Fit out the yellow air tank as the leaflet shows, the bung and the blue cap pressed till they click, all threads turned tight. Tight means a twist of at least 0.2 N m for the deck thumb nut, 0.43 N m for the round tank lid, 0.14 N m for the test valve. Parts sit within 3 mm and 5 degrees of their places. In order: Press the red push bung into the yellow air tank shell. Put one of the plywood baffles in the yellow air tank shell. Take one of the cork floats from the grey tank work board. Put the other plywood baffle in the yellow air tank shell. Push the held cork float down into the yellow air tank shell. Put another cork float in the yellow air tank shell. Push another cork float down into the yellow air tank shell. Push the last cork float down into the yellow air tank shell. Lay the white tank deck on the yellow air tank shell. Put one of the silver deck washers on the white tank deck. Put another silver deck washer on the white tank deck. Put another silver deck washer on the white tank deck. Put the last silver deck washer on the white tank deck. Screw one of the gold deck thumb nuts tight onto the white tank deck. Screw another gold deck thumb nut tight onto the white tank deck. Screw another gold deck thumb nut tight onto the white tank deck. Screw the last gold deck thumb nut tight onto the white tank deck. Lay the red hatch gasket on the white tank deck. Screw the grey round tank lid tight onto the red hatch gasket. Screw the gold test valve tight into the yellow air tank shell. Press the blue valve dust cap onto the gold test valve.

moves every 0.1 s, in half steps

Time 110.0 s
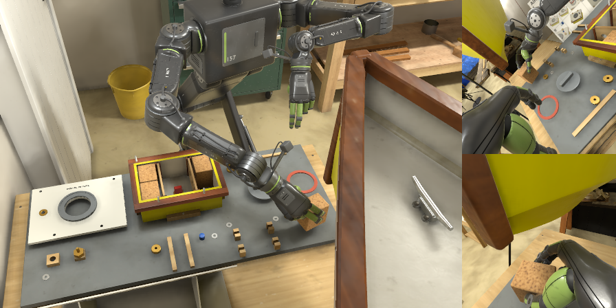C544 R556741447559574532548500412048t515514624i523576626m507577625r490541557l478541552e454694493 L552724525500600500501500600078t515500625i524407626m507407625r490460566l479461560e620672585

R402438500r500502499l500501499
R408438511500494500500
R417442524500486500500
R431448538501468502500
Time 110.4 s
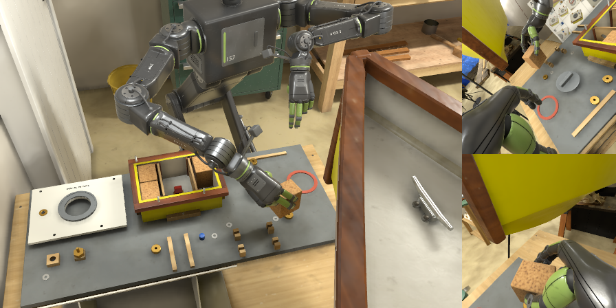C544 R537729450556575536554500416048t515514624i523576626m507577625r490543556l478542551e435689495 L551724525500600500501500600078t515500625i524407626m507407625r490460566l479461560e620672585

R439452549501452502500
R439448559500438500500e480502506
R432444564502430499500e489498505
R425450564502428499500e497496502
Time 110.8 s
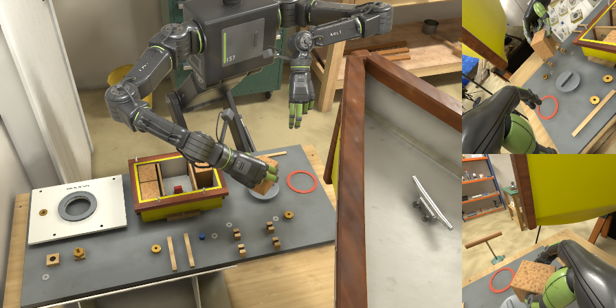C544 R522718463534575557585500448048t515514624i523576626m507577625r490543556l478542551e429690498 L551724525500600500500500600078t515500625i524407626m507407625r490460566l479461560e620672585

R417464563502428499500e503494498
R411482554500430500500
R406496543500430500500
R412508527502436499500
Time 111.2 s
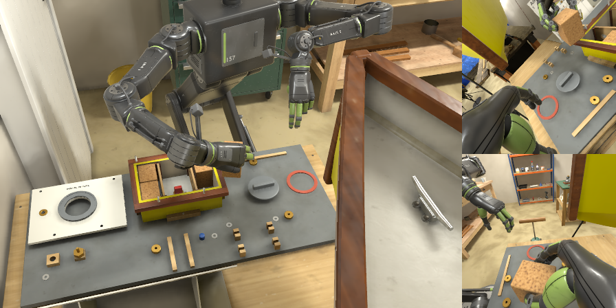C544 R501716474503575566600500496048t515514624i523576626m507577626r490543556l478542551e428689498 L551724525500600500501500600078t515500625i524407626m507407625r490460566l479461560e620672585

R423514515503444500500
R440514505501458502500
R455512502500470500500
R465508502500482500500
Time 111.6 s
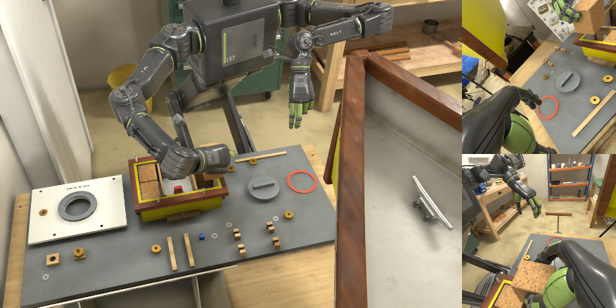C544 R489719474486575565598500521048t515514624i523576626m507577626r490543556l478542551e432691497 L551724525500600500500500600078t515500625i524407626m507407625r490460566l479461560e620672585

R472506502
R484502501
hold
R502498503
